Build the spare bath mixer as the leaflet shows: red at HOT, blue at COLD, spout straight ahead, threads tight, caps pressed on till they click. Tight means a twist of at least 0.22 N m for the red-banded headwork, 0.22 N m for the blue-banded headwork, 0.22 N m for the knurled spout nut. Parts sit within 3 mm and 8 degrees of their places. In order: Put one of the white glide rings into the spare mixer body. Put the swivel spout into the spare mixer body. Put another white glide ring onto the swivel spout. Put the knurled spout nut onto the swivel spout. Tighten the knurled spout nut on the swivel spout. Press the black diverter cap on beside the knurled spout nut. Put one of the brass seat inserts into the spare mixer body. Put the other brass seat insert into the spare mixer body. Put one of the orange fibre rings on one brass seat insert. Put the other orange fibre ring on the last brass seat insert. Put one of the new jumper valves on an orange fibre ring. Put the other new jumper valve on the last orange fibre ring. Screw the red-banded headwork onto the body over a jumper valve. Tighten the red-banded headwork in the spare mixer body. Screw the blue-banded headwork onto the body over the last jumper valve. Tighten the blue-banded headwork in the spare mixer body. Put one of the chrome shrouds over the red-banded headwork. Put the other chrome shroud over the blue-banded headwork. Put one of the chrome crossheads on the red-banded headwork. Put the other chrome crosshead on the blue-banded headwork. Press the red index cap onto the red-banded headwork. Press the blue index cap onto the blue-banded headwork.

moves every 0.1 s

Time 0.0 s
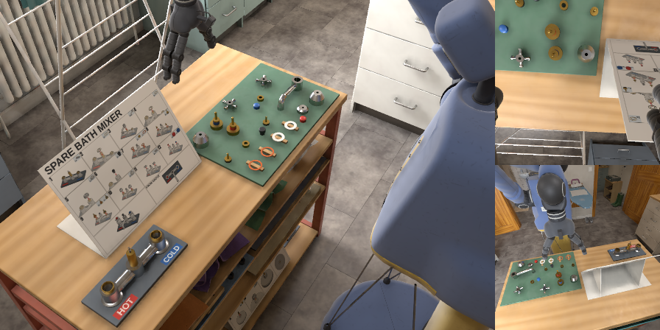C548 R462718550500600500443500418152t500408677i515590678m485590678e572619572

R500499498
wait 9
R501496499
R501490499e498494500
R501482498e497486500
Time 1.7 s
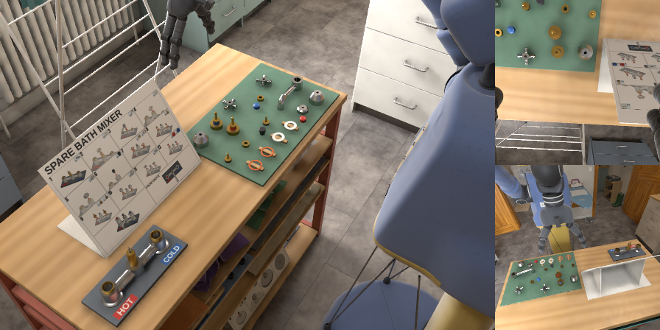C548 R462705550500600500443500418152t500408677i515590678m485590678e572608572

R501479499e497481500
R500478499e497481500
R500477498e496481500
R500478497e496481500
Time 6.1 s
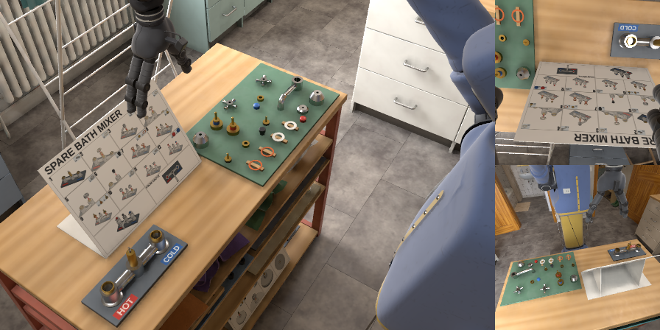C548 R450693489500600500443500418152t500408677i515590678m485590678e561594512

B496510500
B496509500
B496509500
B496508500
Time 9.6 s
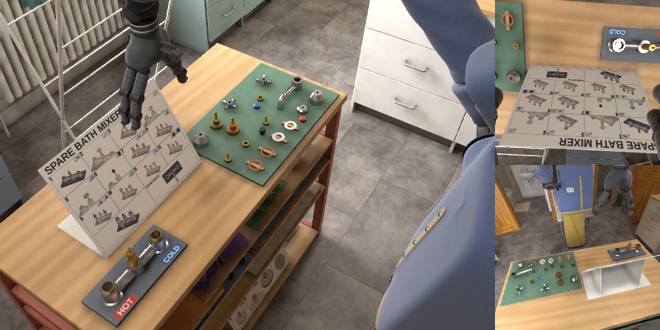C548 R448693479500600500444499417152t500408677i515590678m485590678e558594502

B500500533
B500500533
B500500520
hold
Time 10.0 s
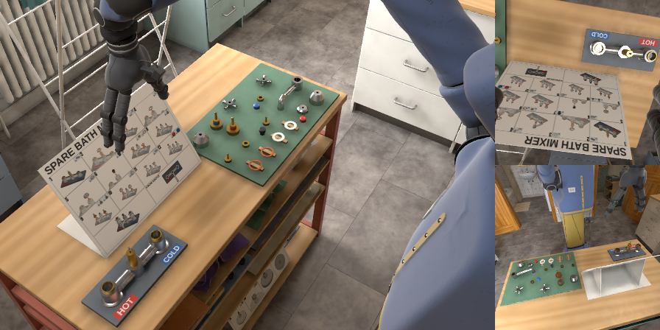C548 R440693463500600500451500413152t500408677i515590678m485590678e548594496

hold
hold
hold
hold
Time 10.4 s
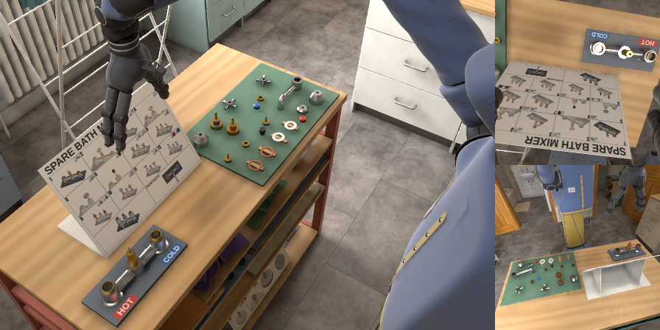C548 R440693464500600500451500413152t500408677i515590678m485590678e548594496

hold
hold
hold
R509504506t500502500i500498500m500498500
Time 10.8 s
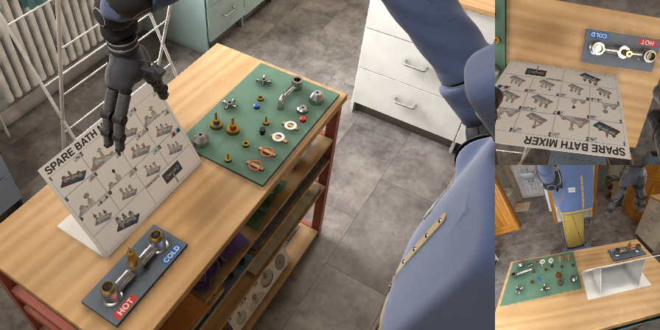C548 R440693464500600500451500413152t500408677i515590678m485590678e548594496

R517511515t500511500i500489500m500489500
R528520526t500512500i500488500m500488500
R535525534t500510499i500489499m500489499e523509543
R540529539t500508499i500490499m500490499e528510545
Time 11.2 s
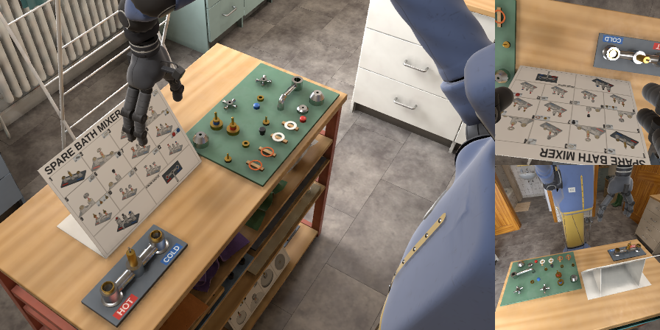C548 R450701474499600500451500413134t500421677i515577678m485577678e556596510

R542530539500499500500t500506500i500489500m500489500e529512545
R542530539t500506500i500488500m500488500e530514545
R542530539500499499500t500507500i500488500m500488500e531515543
R542531540t500507500i500488500m500488500e531517540
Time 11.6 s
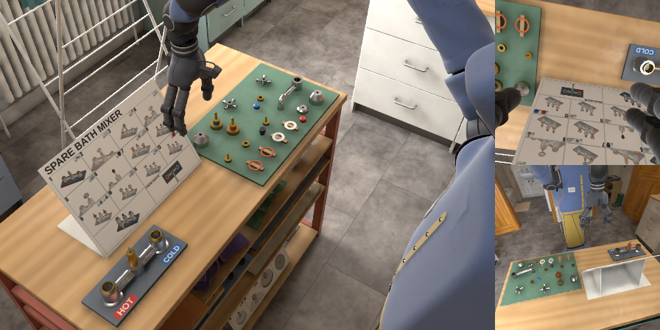C548 R468714492499600500452500412112t500429677i515563678m485563678e570601529

R541531539t500508500i500488500m500488500e532518538
R541531540t500508500i500488500m500488500e533518536
R541531539500499500500t500509500i500488496m500488496e534519534
R542532540t500509500i500488491m500488491e535520533
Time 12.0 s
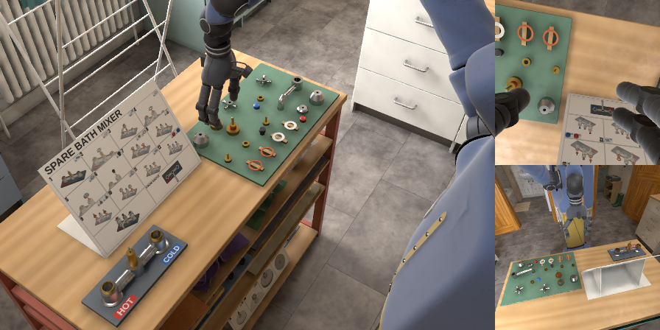C548 R485728509499600500453499412087t500439677i515548677m485548677e586608544

R542532540t500510500i500487483m500487483e535522531
R540532539t500510500i500488486m500488486e534523529
R540533538501499499500t500511494i500496493m500496493e534524527
R540534538t500512489i500497498m500497498e535524526
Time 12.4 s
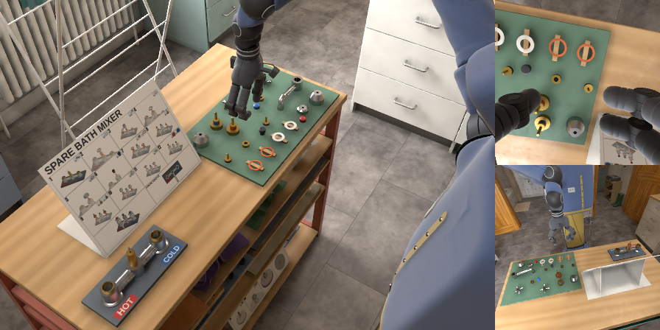C548 R503742526500600499453499411059t500452675i515533661m485533661e601617556

R540535538t500512484e536526525
R540535538t500511489e537527524
R539536537500499500500t500507499i500495498m500495498e536528521
R538538536t500496504i500499499m500499499e534528519
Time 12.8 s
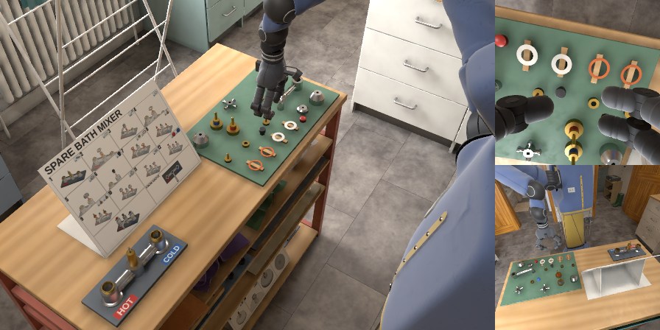C548 R520758543500600499454499411042t500466661i515531660m485531660e617628566

R537540535t500499498e533533519
R532541531t500502495e531547522
R528542526t500502497i500499500m500499500e532560524
R519535517t500507497i500494498m500494498e522553518
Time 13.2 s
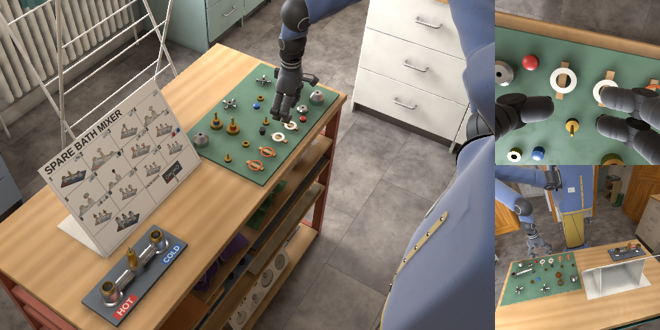C548 R533776556500600499455499411042t500466660i515530659m485530659e631646574

R510525508t500503498i500499500m500499500e511538511
R503512501t500500499i500502501m500502501e502520505
Re500508502
hold
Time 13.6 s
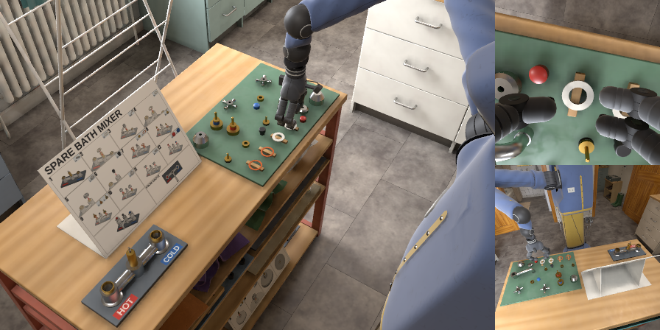C548 R536783559500600499455500411039t500468658i515530660m485530660e634656577

hold
hold
hold
R500497498
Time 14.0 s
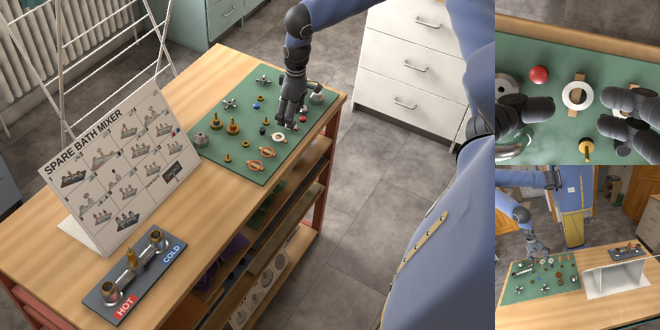C548 R536783559500600499455500411041t500467658i515530660m485530660e634656577

hold
R500497498
hold
hold
hold
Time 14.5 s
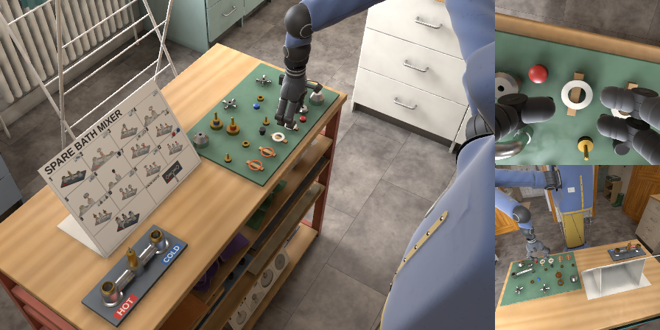C548 R536783559500600500455500411041t500467658i515530660m485530660e634655577

R499504500e499509502
R497510501e496515503
R498516501e497520504
R499517500e498519504
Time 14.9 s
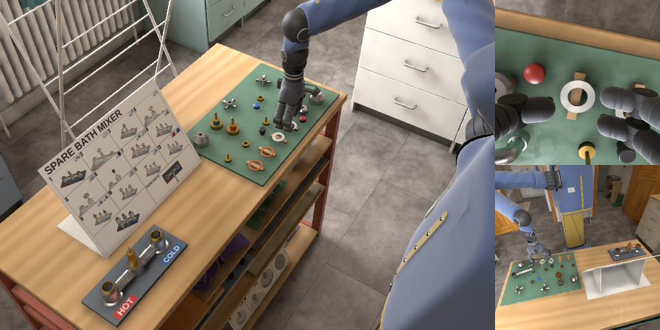C548 R535788559500600499454500411041t500467658i515530660m485530660e633660578

R501516499e499516503
R501511498e501515503
R501505498
hold
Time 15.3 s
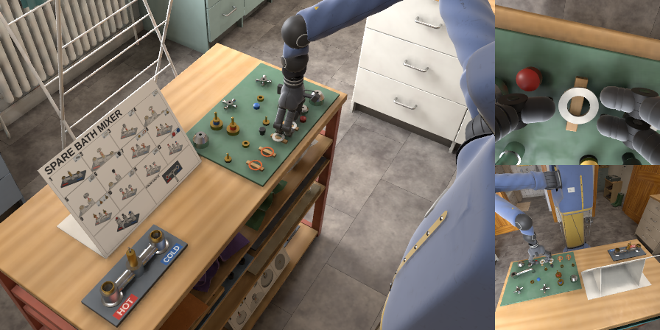C548 R535793559500600499455500411041t500467658i515530660m485530660e633665579

hold
R500498499
Rt500505500i500496500m500496500
Rt500506500i500495500m500495500
Ri500495500m500495500
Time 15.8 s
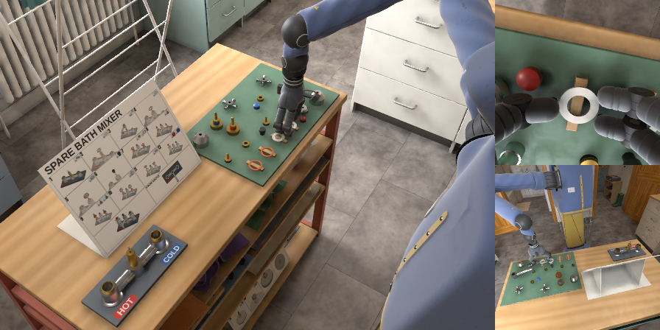C548 R535793560500600499455500411032t500472658i515527660m485527660e633665579

Rt500503500i500495500m500495500
Rt500502500i500495500m500495500
Rt500498500i500500501m500501500
Rt500500499i500500499m500500499
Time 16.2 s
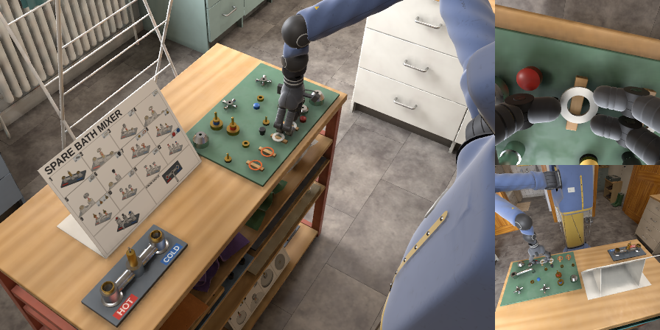C548 R535792559500600499455500411029t500472659i515524660m485524660e633665579

Rt500501499i500499499m500499499
Rt500500499i500499499
Rt500501500i500498500m500498500
R500497498
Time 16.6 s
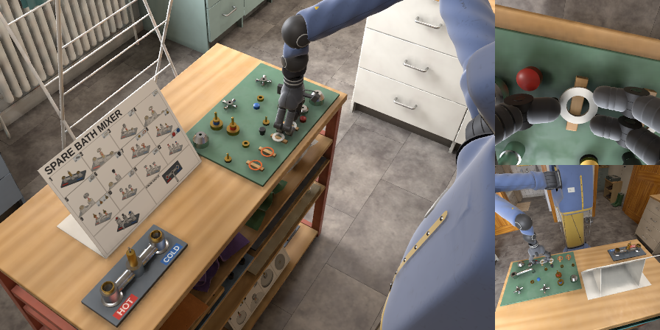C548 R535793560500600499455500411028t500473658i515523660m485523659e633665579

R500494498
R500489498t500502500
R499481496i500498500m500498500
R494474492501499500500
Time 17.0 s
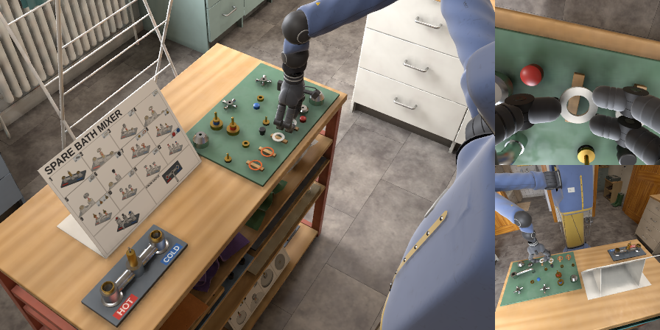C548 R535787559500600500455499411027t500473659i515523660m485523660e634664579

R482471478501496500500t500503499e481484496
R471472463500493500500i500497499m500498499e464480493
R462475452500489499500e452480491
R459478449500485499500e447483489
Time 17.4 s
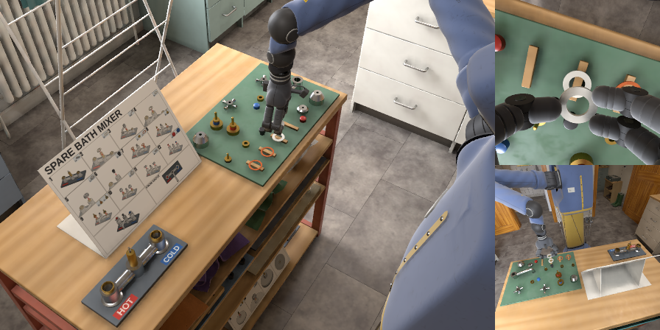C548 R522777543500600500466501406027t500473659i515523660m485522660e621656576

R459482447500483500500e446483486
R459483447499483501500m500497499e447483483
R459484447499483500500t500504499e446485481
R458484447499483500500e445487478
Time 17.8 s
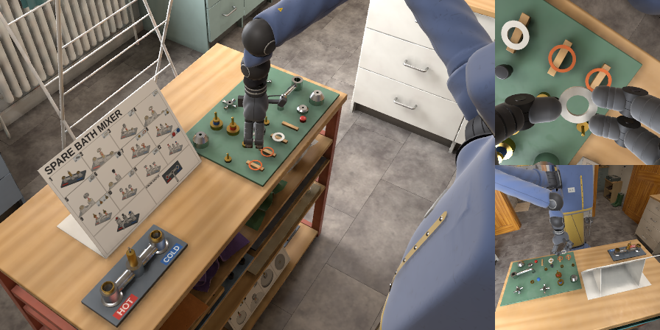C548 R504770522500600500491500400026t500473659i515523660m485522660e597648569

R458486447500484500500e445488475
R458487446500484501500e447490473
R459488446499483501500e449490470
R459488446499483500500
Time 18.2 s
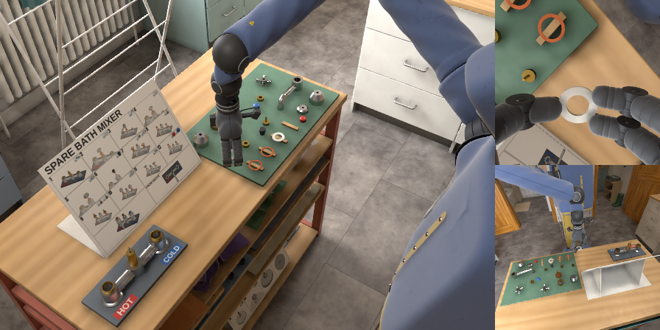C548 R485765500500600500515500401026t500474659i515523660m485522660e573642557

R458488447500483500500
R458489446500483501500e452494463
R458490446499483501500e455493461
R458490446499483501500e455494457
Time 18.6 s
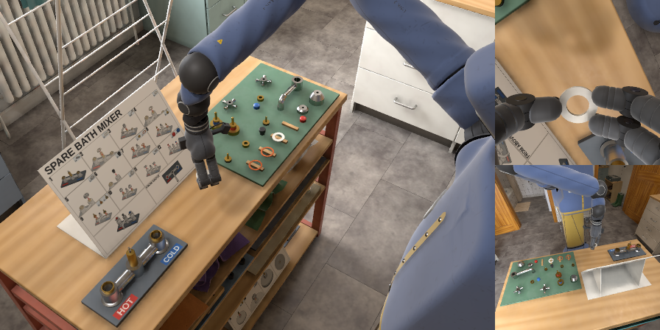C548 R467761478501600500539500408026t500474659i515523660m485522660e551638540

R458490446500484501500
R457491446500483501500
R458493446500483501500e460499451
R458494446500483501500e462499448
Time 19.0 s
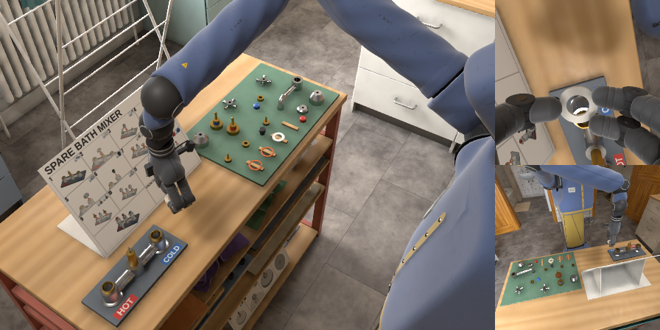C548 R449758455501600500560500420026t500474659i515523660m485522660e533636520

R458495446500484501500e464500445
R458497446500484501500e466504444
R460501449500487501500e468509445
R464506453500491501500e472513450
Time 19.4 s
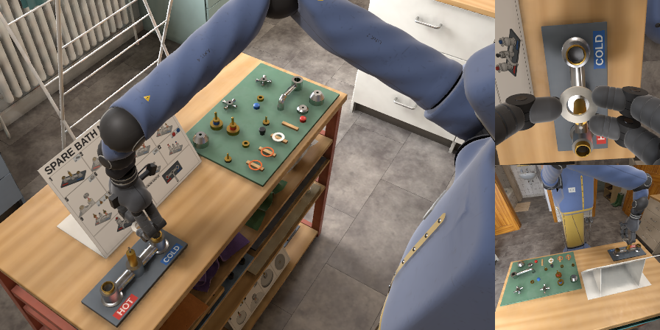C548 R431758434501600500576499435026t500474659i515523660m485522660e518636496

R475513467e479516465
R487516482e487516482
R495511495
hold
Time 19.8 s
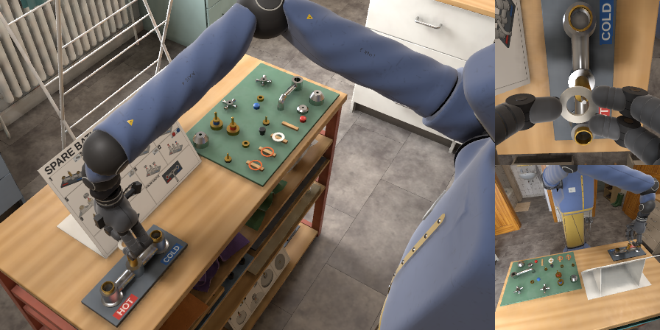C548 R425764427501600500577500436026t500474659i515523660m485522660e512641485

hold
hold
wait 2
R501499499
hold
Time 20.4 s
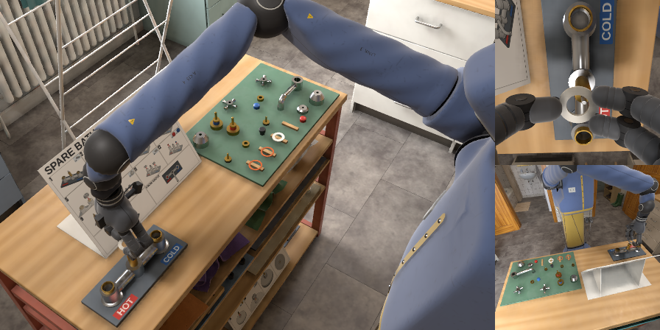C548 R425764427500600500577500436026t500474659i515523660m485522660e512641486

R501499499
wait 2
R502499498500499501500
R503499496
R504499495501499501500
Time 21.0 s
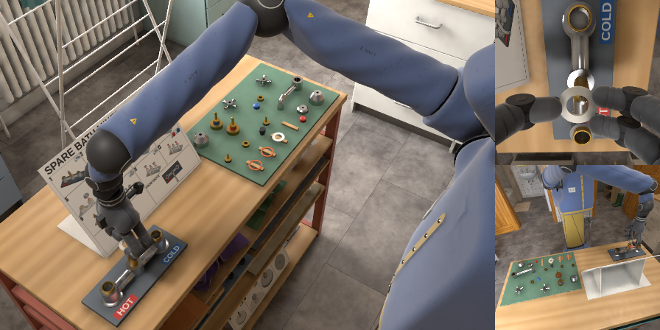C548 R426764427499600500577500437026t500474659i515523660m485522660e512641486

R504501495
R502503497
R501505499
R500505499
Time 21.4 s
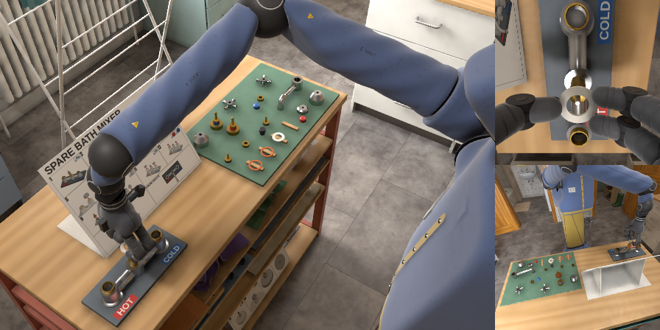C548 R427765426499600501578501437026t500474659i515523660m485522660e512641486

R501504499
R501504499
R501504499
R501505498
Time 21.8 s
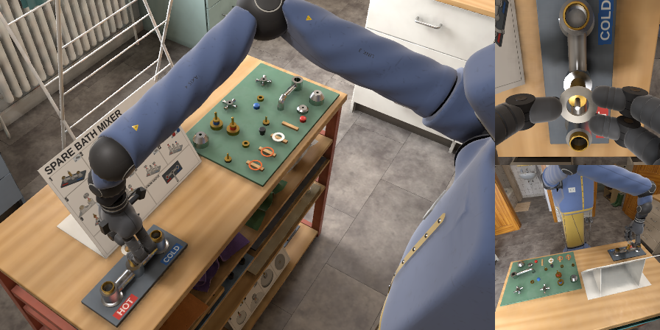C548 R427767426499600501578501437026t500474659i515523660m485522660e511643486

R500504498
R500505499
R501504499
R501504499
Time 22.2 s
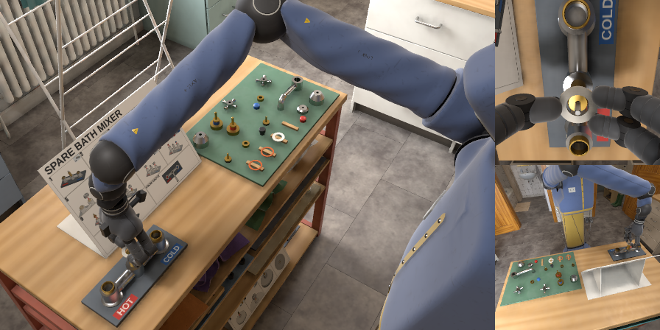C548 R427770426499600501578501437026t500474659i515523660m485522660e511645486

R501504499
R501505499
R501505499
R501505499
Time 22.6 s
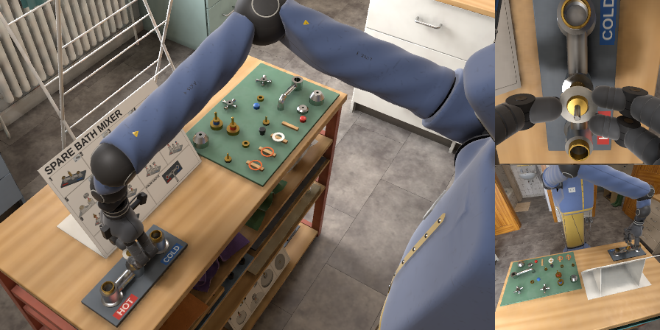C548 R427772426499600501578501437026t500474659i515522660m485522660e510646486

R501505499
R501504499
R501504499
R501504499
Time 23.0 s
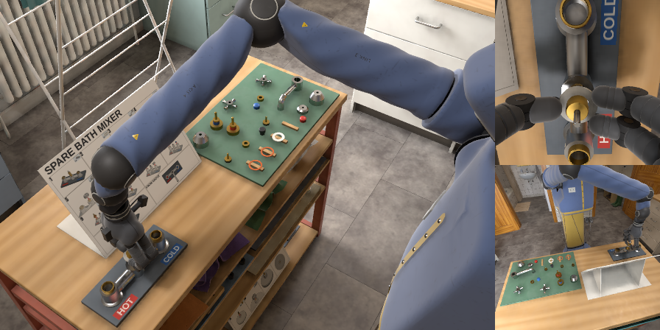C548 R427774426499600501578501437026t500474659i515522660m485522660e510648486

R501505499
R501505499
R501505499
R501504499
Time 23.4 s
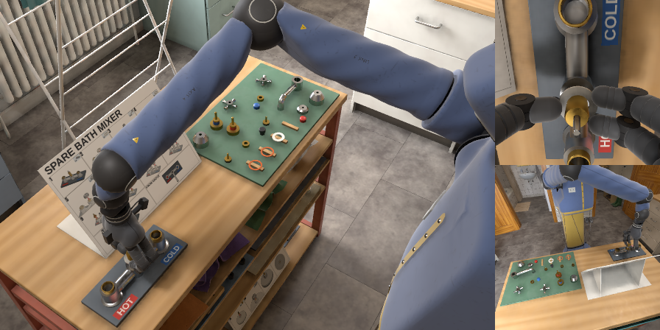C548 R427777426499600501578501437026t500474659i515522660m485522660e509649486

R501504499
R501505499
R501505499
R501505499t500504497m500498500
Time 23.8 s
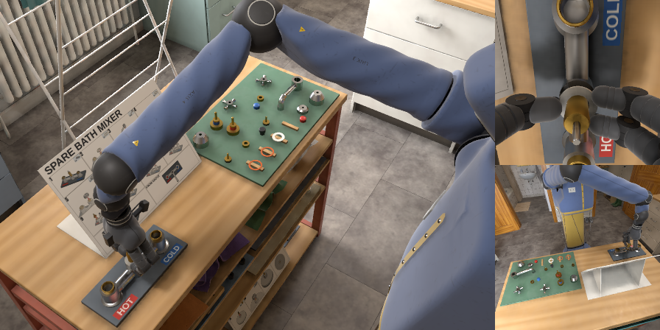C548 R427779426499600501578501437026t500474659i515522660m485522660e509651486

R501504499e498503497
R501504499
R501504499
R501505499
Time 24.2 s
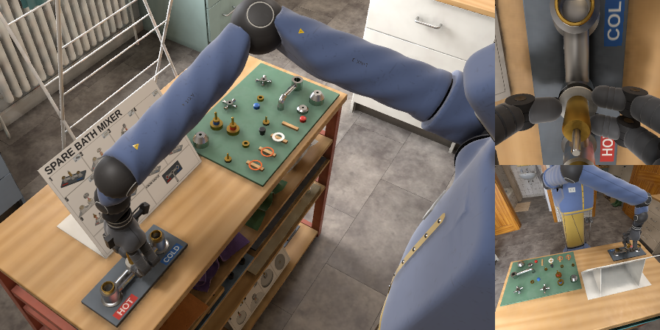C548 R427782426499600501578501437026t500474658i515522660m485522660e508652486

R501505499
R501504499
R501502499
hold
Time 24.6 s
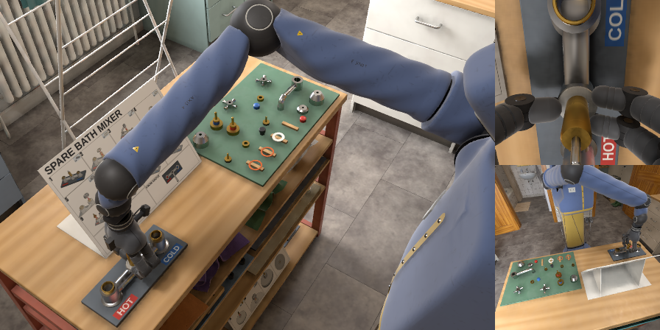C548 R427783426499600501578501437026t500473658i515522660m485522660e508653486

hold
R501499499
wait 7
Rt500503499m500499500
Rt500501500i500499500
Rt500499500i500501500m500501500
